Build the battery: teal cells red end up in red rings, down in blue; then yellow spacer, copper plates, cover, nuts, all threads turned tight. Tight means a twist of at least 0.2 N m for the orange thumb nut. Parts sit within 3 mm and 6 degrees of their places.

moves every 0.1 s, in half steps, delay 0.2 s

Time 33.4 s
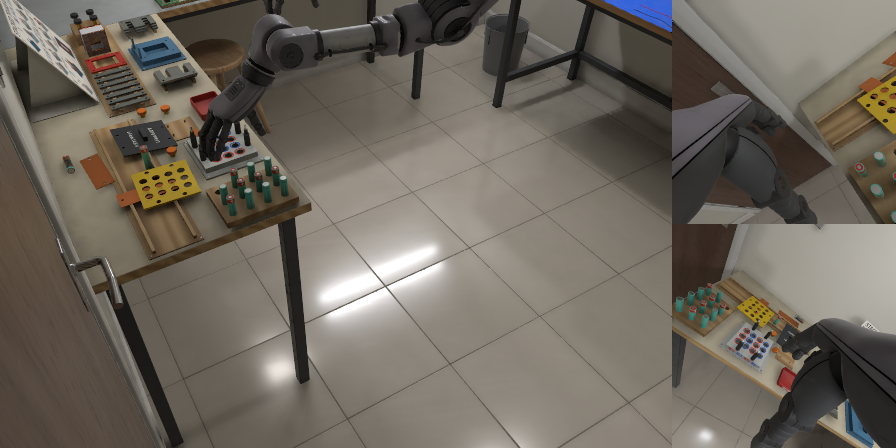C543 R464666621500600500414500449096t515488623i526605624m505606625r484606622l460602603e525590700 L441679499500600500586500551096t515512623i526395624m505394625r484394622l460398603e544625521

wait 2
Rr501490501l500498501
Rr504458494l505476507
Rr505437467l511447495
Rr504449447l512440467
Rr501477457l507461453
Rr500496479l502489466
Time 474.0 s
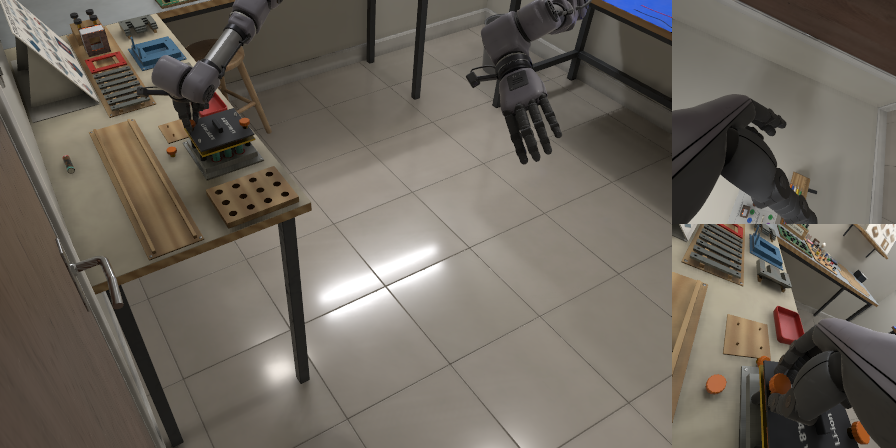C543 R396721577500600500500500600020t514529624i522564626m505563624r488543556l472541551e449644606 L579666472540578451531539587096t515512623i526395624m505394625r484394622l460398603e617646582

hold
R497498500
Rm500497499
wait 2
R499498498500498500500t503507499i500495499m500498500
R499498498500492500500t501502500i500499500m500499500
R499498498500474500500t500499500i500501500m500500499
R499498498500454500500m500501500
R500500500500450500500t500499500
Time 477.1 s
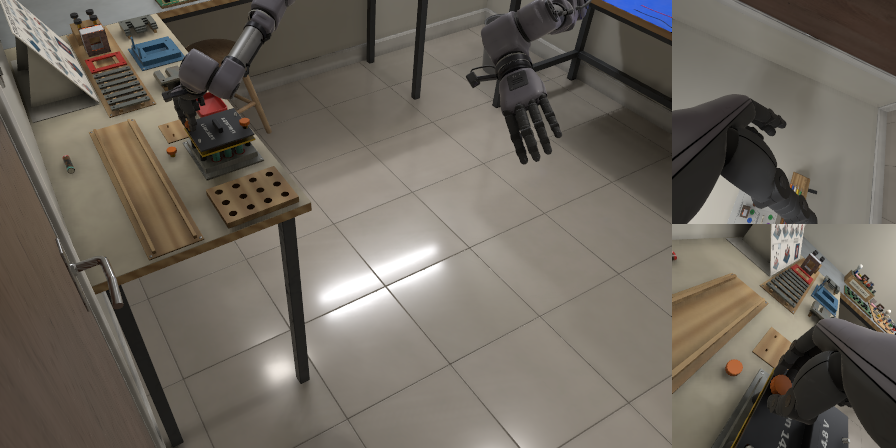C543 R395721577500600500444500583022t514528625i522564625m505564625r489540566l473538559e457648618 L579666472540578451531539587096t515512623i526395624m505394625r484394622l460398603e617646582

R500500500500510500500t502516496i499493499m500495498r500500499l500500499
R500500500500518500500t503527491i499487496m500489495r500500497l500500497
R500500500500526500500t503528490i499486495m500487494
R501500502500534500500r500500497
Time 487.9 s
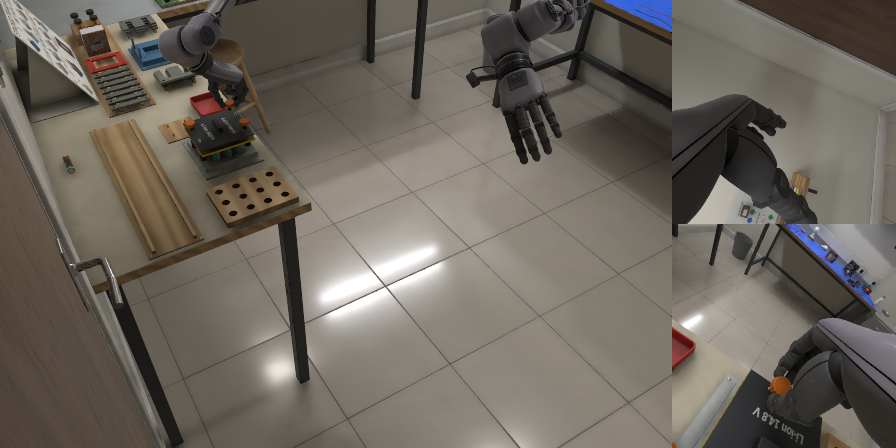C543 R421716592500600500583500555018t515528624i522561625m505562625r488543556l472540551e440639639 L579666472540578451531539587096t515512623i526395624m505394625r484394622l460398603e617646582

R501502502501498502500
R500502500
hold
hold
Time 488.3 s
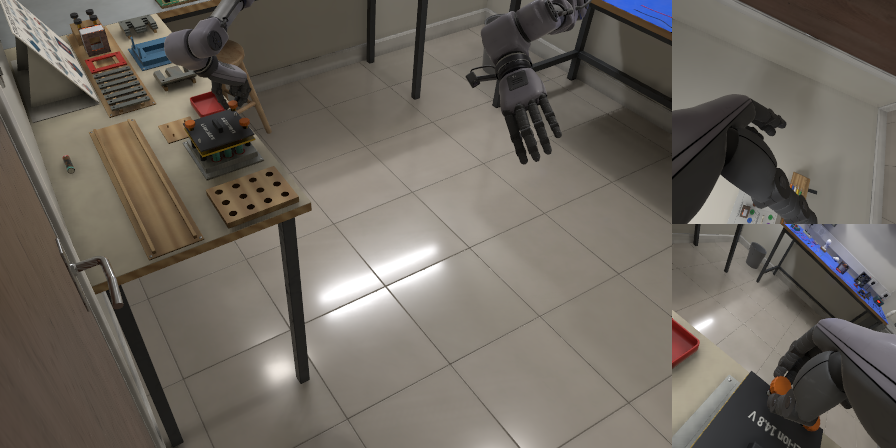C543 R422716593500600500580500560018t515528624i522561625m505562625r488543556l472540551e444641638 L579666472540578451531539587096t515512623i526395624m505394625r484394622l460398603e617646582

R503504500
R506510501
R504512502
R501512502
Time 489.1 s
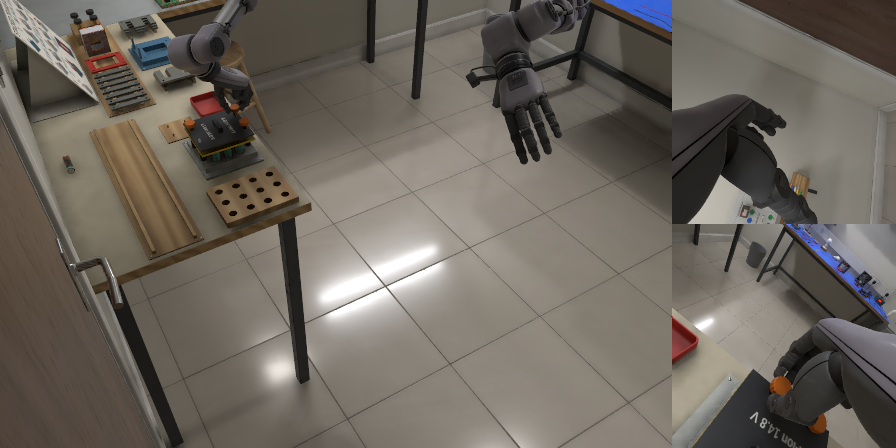C543 R422720593500600500580500560018t515528624i522561625m505562625r488543556l472540551e446642637 L579666472540578451531539587096t515512623i526395624m505394625r484394622l460398603e617646582

R502502499500524500500
R502502499500550500500
R502502499497578500500
R502502499497600500500
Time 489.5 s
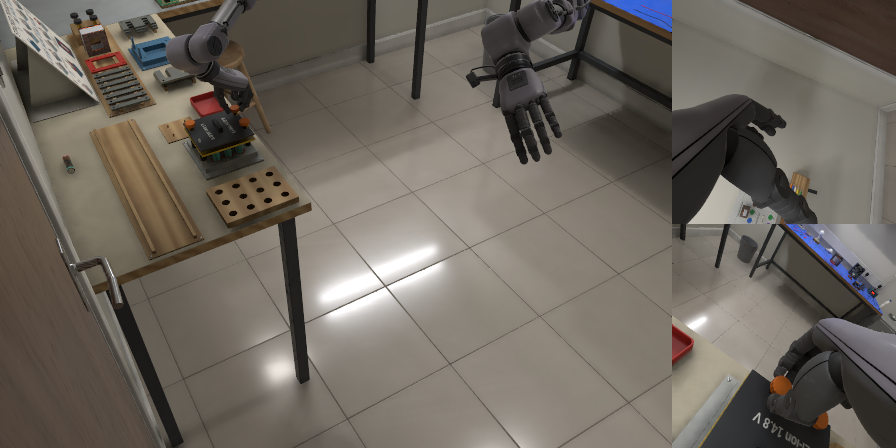C543 R422720593499600501587500550018t515528624i522561625m505561625r488543556l472540551e445641637 L579666472540578451531539587096t515512623i526395624m505394625r484394622l460398603e617646582

R502502499499612498500
R500502497499612498500
R499502498499612498500
R499502498498612501500
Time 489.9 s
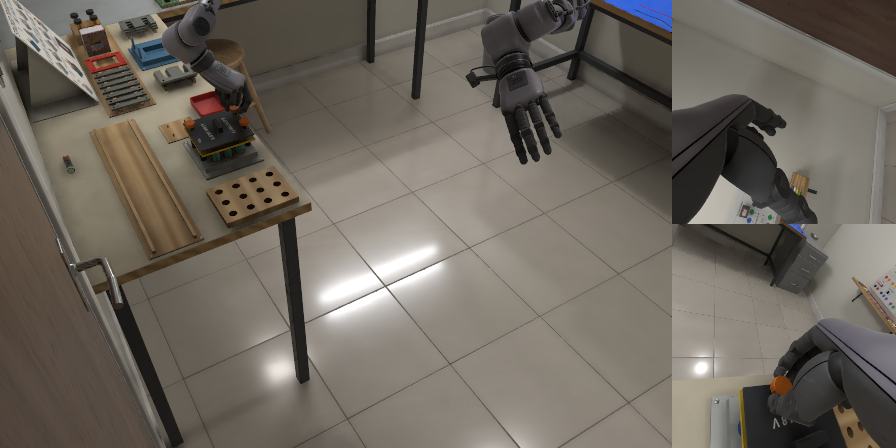C543 R423720593499600501598501479018t515528624i522561625m505562625r488543556l472540551e435631650 L579666472539578451531539587096t515512623i526395624m505394625r484394622l460398603e617646582

R497502500498610501500
R497502500498604501500
R496502501498594501500
R497502502498582501500
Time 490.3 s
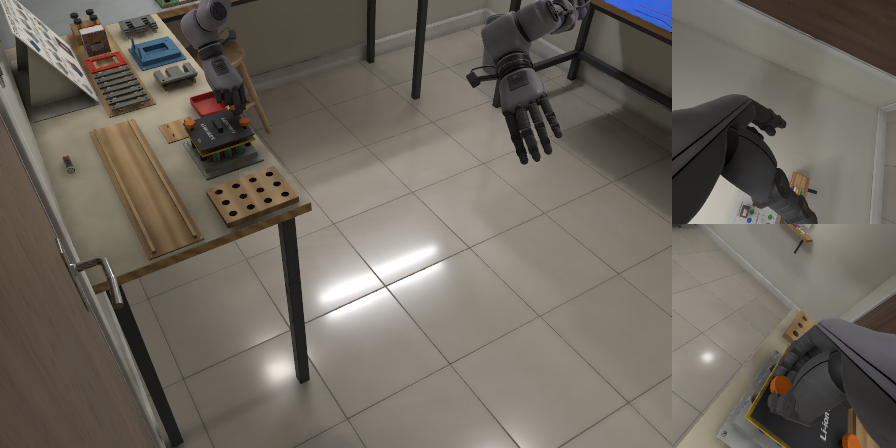C543 R423720593500600501551501414018t515529624i522562625m505562625r488543556l472540551e433619666 L579666472540578451531539587096t515512623i526395624m505394625r484394622l460398603e617646582

R497502502498576501500
R497502502498574501500
R497502502500574503500
R497502502500574503500
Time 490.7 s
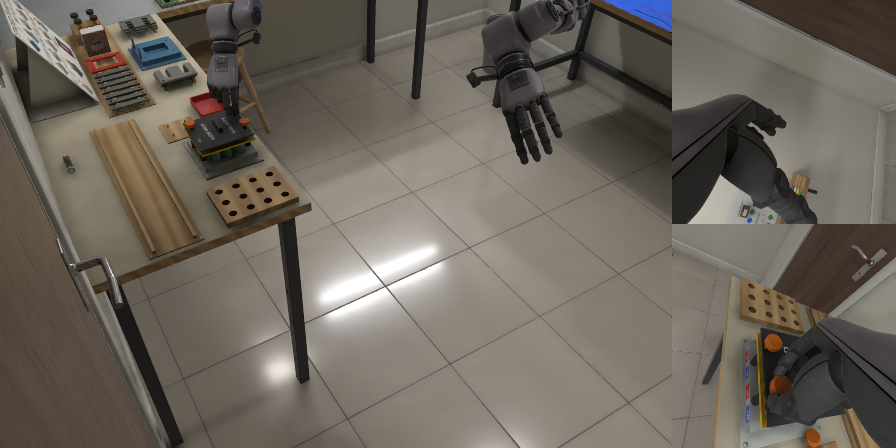C543 R423720592501600501493501400018t515529624i522562625m505562625r488543556l472540551e447622675 L579666471540578451531539587096t515512623i526395624m505394625r484394622l460398603e617646582

R497502502500576503500
R497502502501580502500
R498502504501586502500
R498502504500596503500
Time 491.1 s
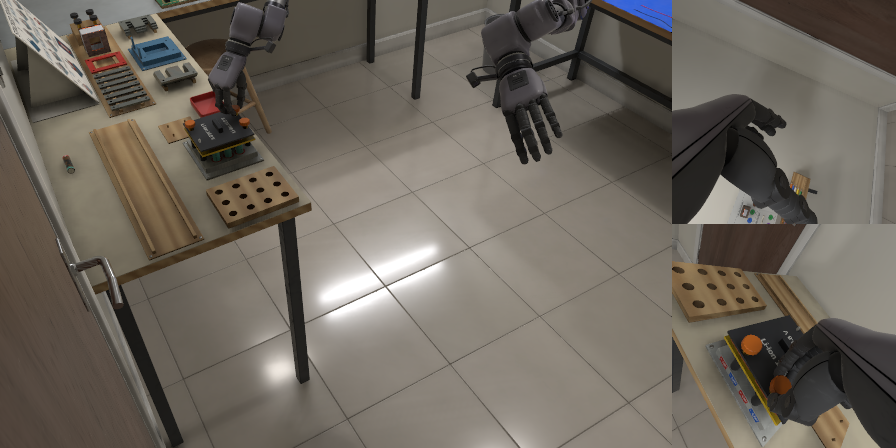C543 R423720592501600500435501424018t516529624i522562625m505562625r488543556l472540551e467631674 L579666471540578451531539587096t515512623i526395624m505394625r484394622l460398603e617646582

R496502505501608502500
R496502505500614500500
R498502507501612502500
R499502506503614500500t499517495m500492497
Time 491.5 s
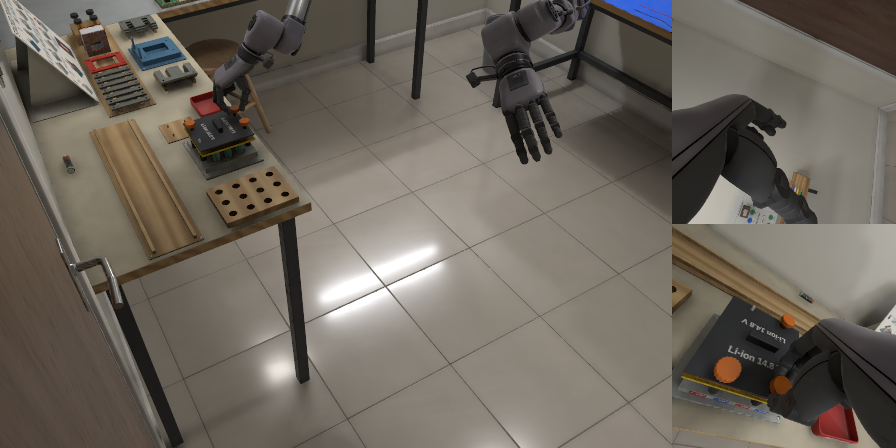C543 R422720592501600500402501480018t516529624i522561625m505562625r488543556l472540551e478637667 L579666471540578451531539587096t515512623i526395624m505394625r484394622l460398603e617646582

R499502506503610500500
R501502504502612499500
R502502506502610499500
R502502506503590500500
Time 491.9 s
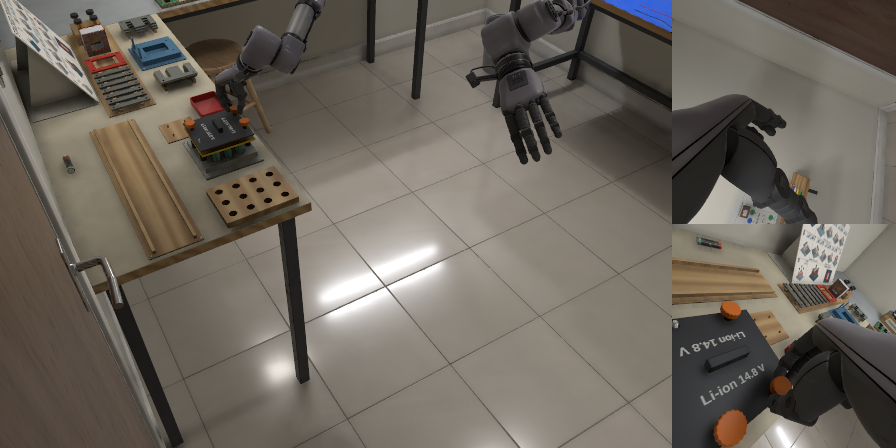C543 R422720592500600499420501561018t515528624i522561625m505561625r488543556l472540551e481647649 L579666471540578451531539587096t515512623i526395624m505394625r484394622l460398603e617646582

R504502505503566500500
R502502503502536499500
R502502503
hold
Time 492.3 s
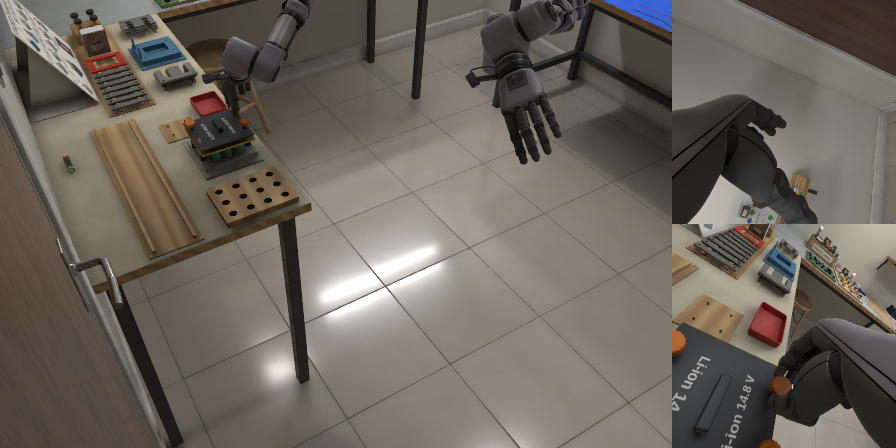C543 R422720593499600499469500595018t514528624i522561625m505561625r488543556l472540551e473650635 L579666471540578451531539587096t515512623i526395624m505394625r484394622l460398603e617646582

R502502503502500499500
hold
Rt502518495i500493498
Rt501513497i500495499m500494498
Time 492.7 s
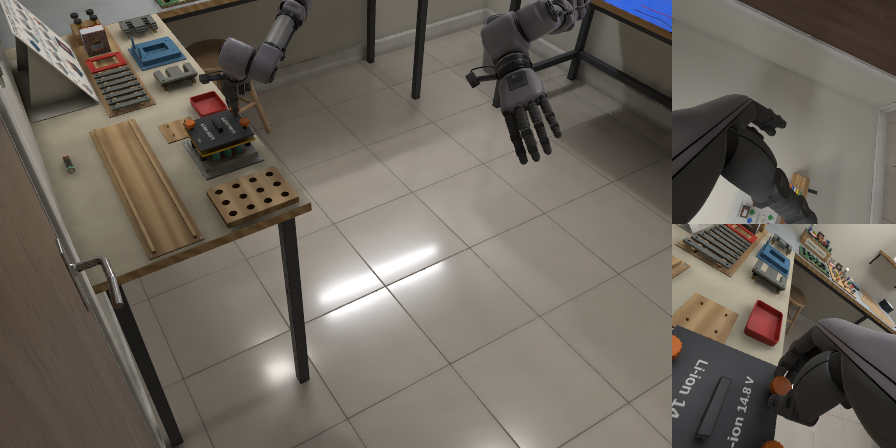C543 R422720593500600500471500596018t514528624i522561625m505561625r488543556l472540551e472650634 L579666471540578451531539587096t515512623i526395624m505394625r484394622l460398603e617646582

R502502503500496500500t500505499i500498499m500498499
R502502503500488500500t499500500i500500499m500501500
R504502502500470500500t500499500i500501500
R504502502500450500500i500501500m500501500
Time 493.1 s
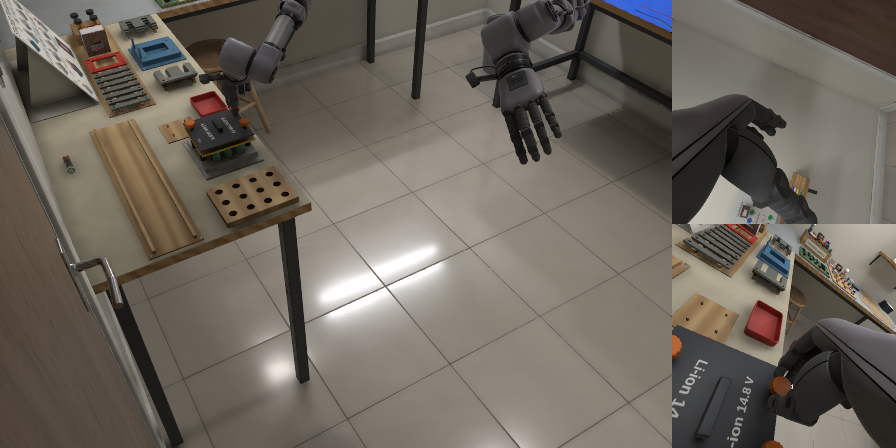C543 R422720593500600500468500595020t514527624i522561625m505562625r488543556l472540551e472650635 L579666471540578451531539587096t515512623i526395624m505394625r484394622l460398603e617646582

R503502500499422498500t500500499i500501500m500502500
R502500499497398500500t500498499i500503500m500503500
R502498499498388501500
R502498499500386503500
